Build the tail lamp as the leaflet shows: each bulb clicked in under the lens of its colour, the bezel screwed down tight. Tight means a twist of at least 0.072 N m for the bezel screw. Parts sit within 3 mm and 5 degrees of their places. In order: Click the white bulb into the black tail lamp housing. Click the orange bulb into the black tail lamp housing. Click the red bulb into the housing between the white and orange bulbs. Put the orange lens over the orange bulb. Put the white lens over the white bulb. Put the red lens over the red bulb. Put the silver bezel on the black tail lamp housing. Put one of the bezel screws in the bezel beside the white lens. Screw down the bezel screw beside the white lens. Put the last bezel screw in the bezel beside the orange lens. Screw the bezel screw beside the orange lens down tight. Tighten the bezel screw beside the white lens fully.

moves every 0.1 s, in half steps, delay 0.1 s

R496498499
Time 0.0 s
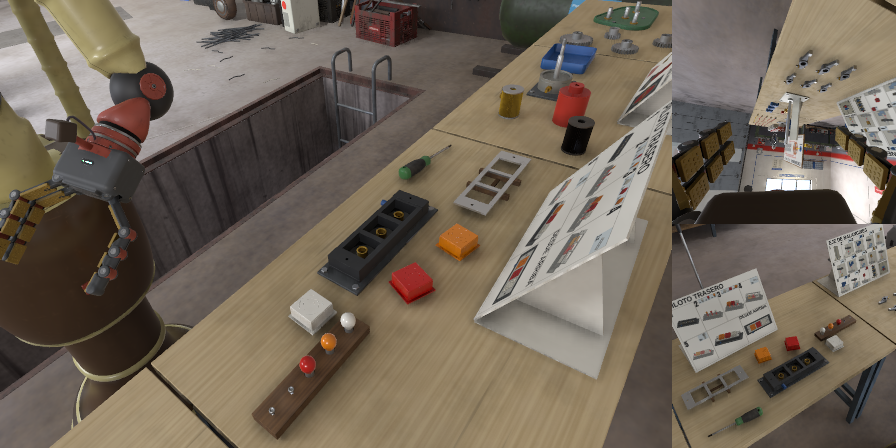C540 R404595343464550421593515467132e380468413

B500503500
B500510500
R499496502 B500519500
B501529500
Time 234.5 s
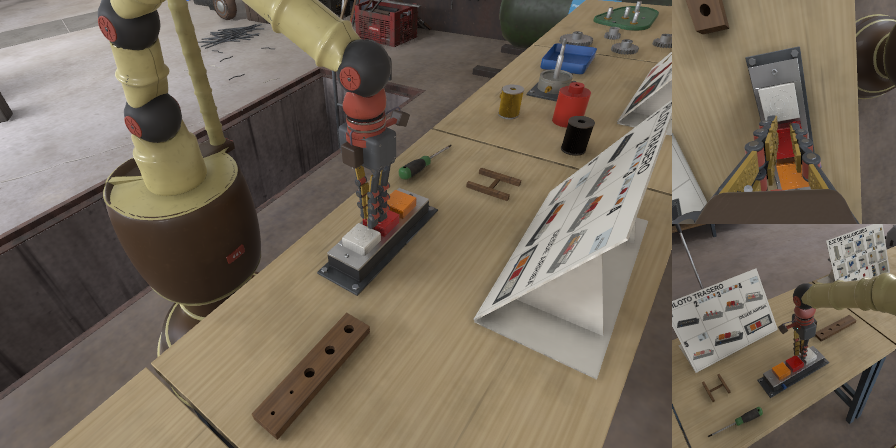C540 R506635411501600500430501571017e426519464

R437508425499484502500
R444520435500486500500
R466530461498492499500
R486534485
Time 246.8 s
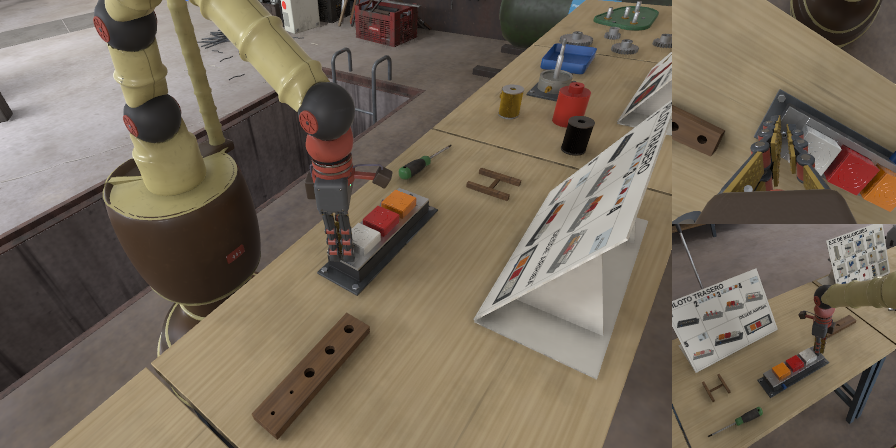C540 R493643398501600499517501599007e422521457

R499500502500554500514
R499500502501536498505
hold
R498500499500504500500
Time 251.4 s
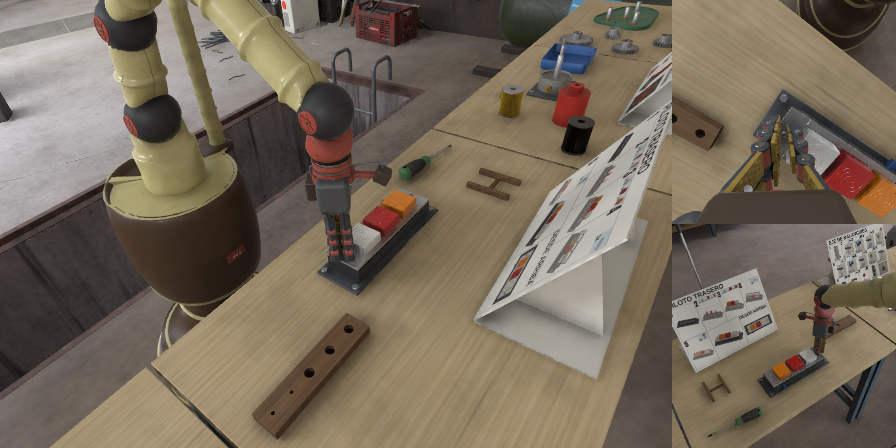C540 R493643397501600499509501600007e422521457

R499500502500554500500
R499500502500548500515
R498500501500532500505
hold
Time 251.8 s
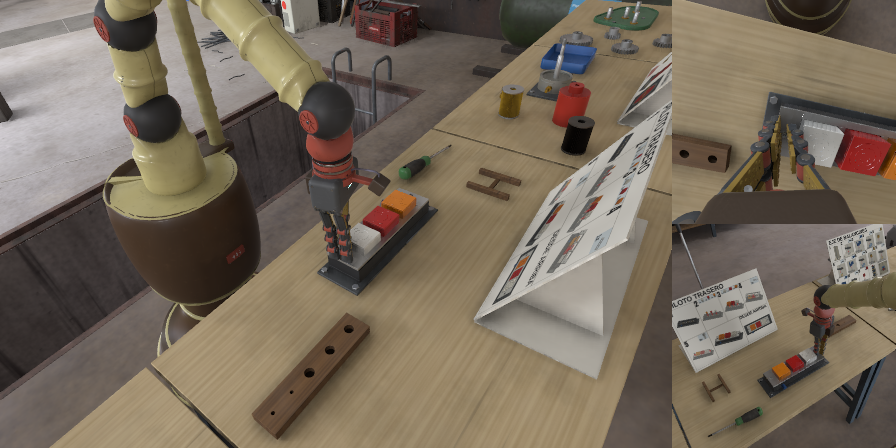C540 R493643398501600499543500590007e422521457

hold
R498500499500492500500
R498500499500454500500
R497500497498414499500
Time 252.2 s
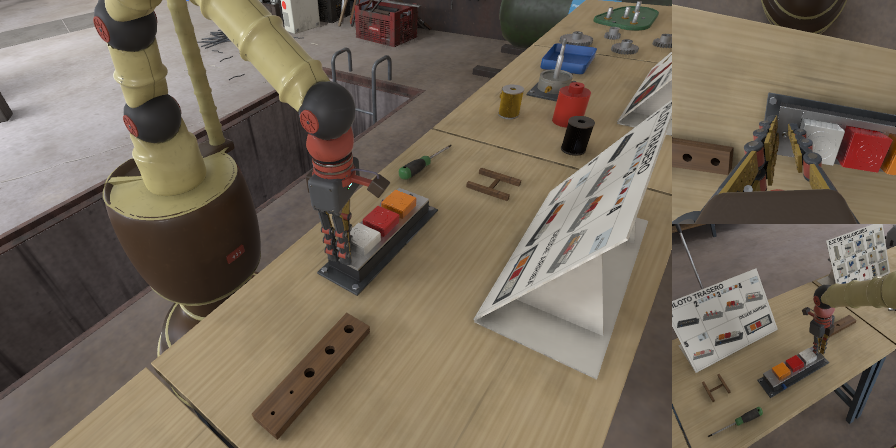C540 R493643398500600499541500591015e422521457

R497500495498390499500
R496500493500386500500
R498500493500384500500
R500500494498386499500
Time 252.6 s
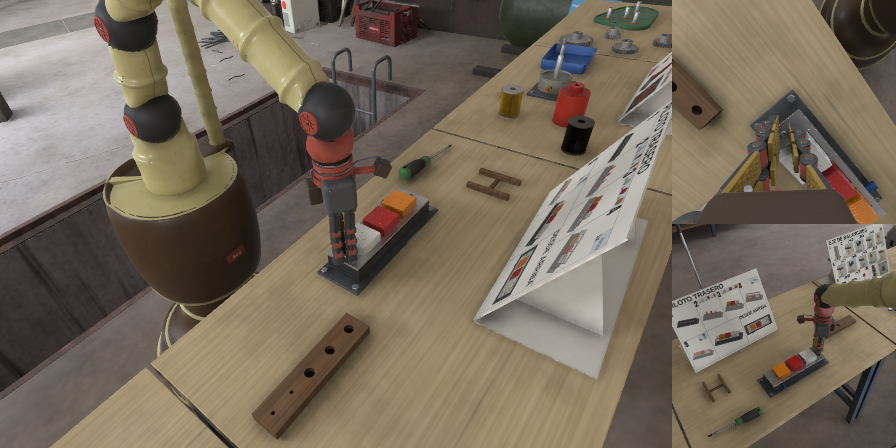C540 R493643397501600500467500595013e423521456

R502500494498386499500
R502500494498392501487
R499500496498430499500
R499500498500472500500
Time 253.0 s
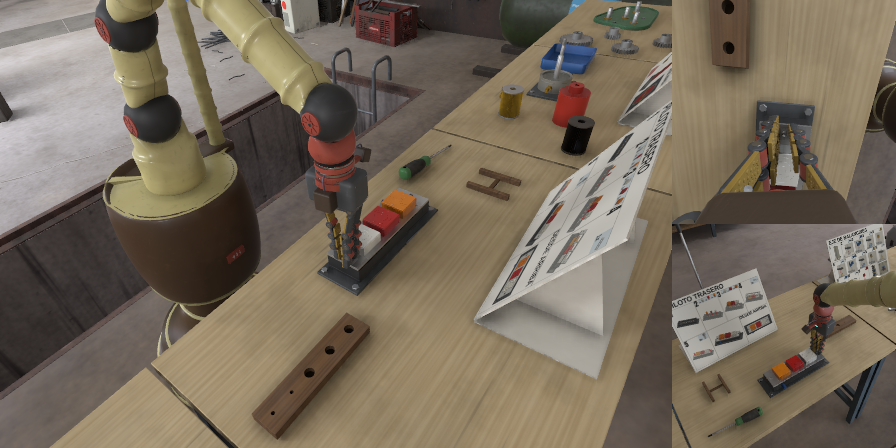C540 R494643396500600499411501545013e423522456

hold
hold
hold
hold
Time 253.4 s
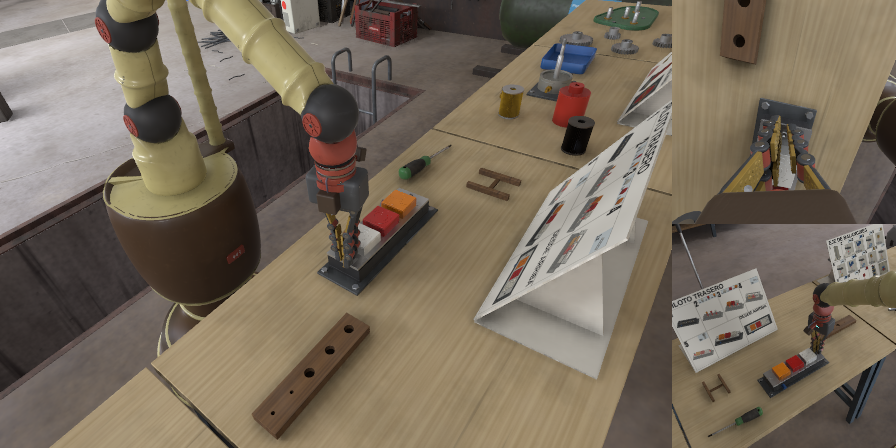C540 R494643396500600500409500540008e424522455

hold
hold
R496498501499524498500
R496500501501546498500
R496500501500558500500
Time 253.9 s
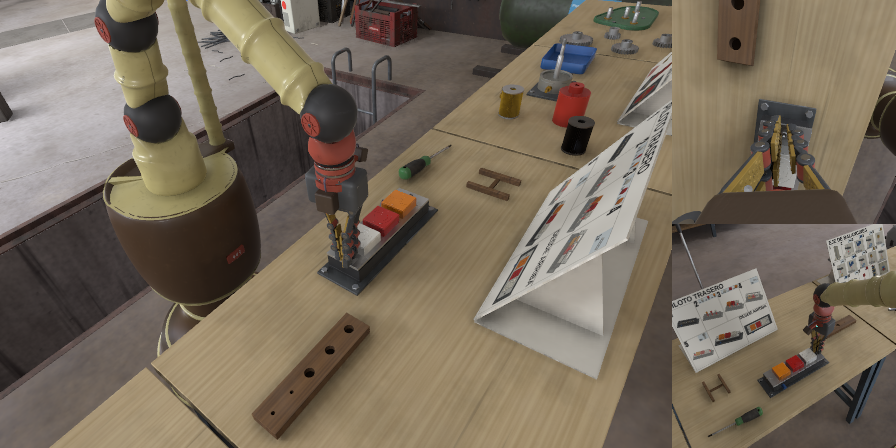C540 R494643396501600499413501549007e423522456

R495500503502560501500
R495500503500560500500
R495500503501558498500
R495500503500558500500
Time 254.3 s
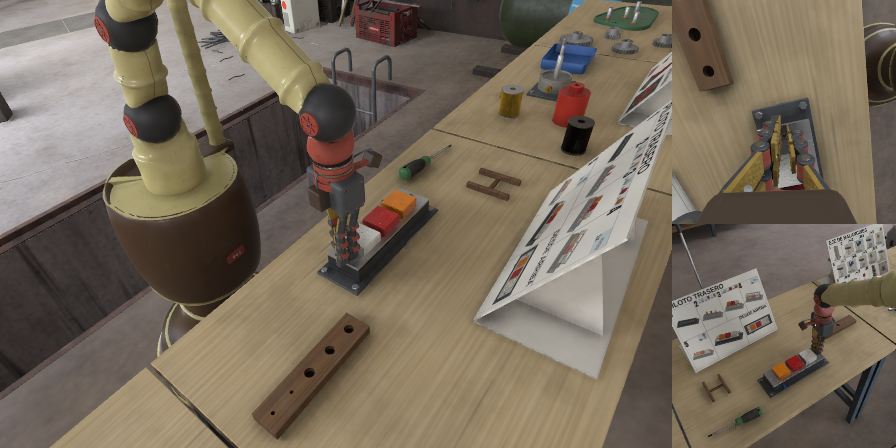C540 R494643396501600499439501579007e423521456

R495500503500560500500
R497500503500560500500
R497500503501560498500
R497500503501560498500
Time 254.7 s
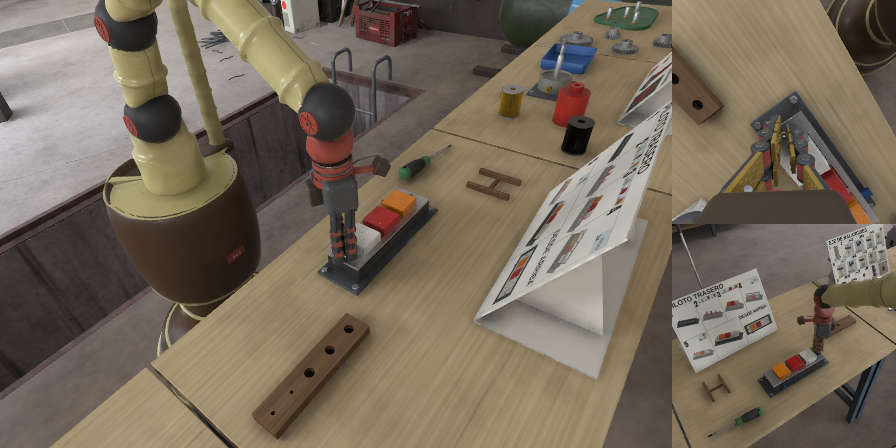C540 R493643397501600499475501597007e423521456

R497500503500560500500
R497500503500560500500
R499500504502558501500
R499500504502558499500
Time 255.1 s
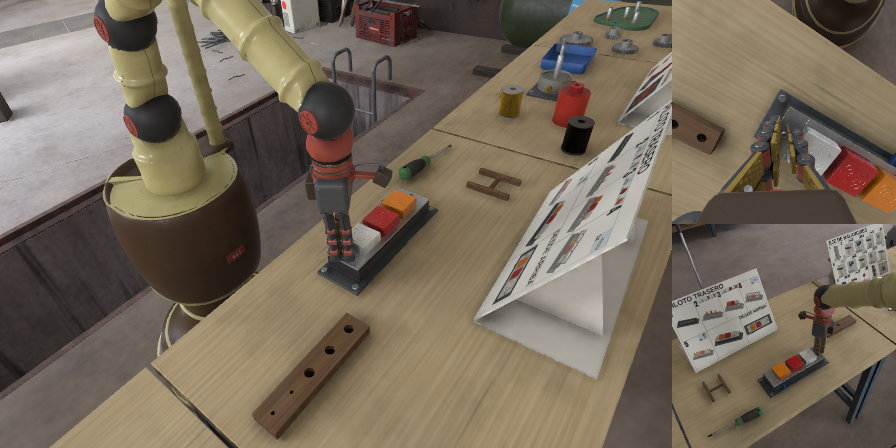C540 R493643398501600499515501599007e422521457

R499500502501556498514
R498500501500538500505
hold
hold
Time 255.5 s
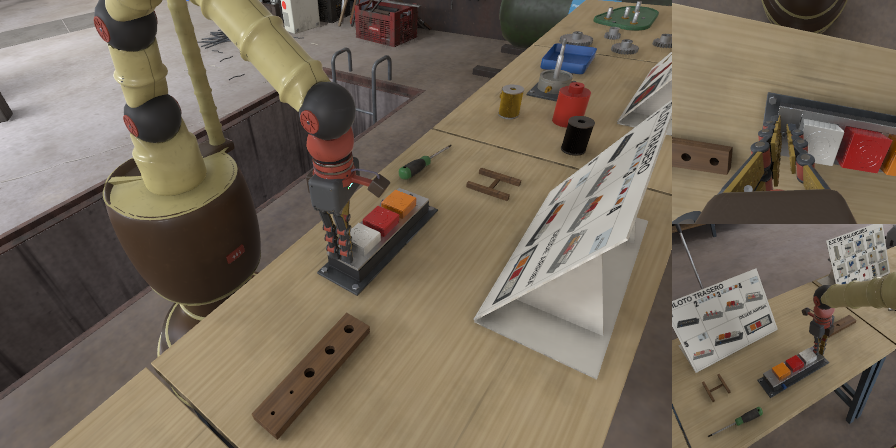C540 R493643398500600499544500590008e423521457

hold
R498500501
hold
hold
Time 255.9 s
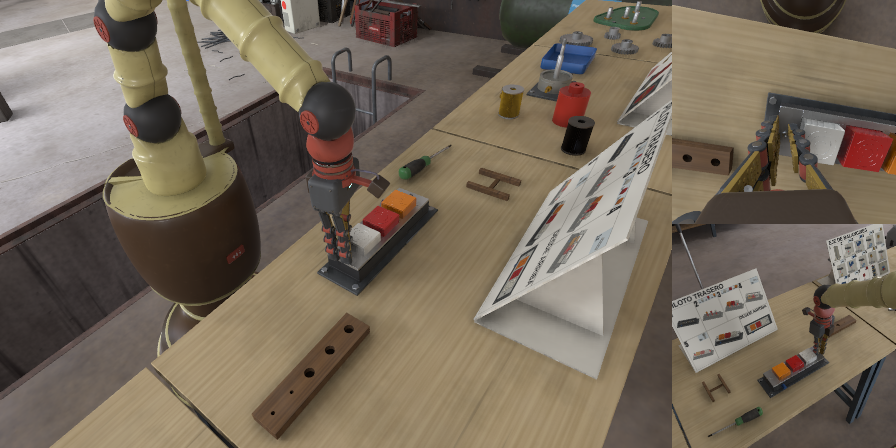C540 R493643398500600500545500590012e423521457

R498500501500494500500
R498500499500456500500
R497500497498416499500
R495500494498392499500
R495500494500386500500
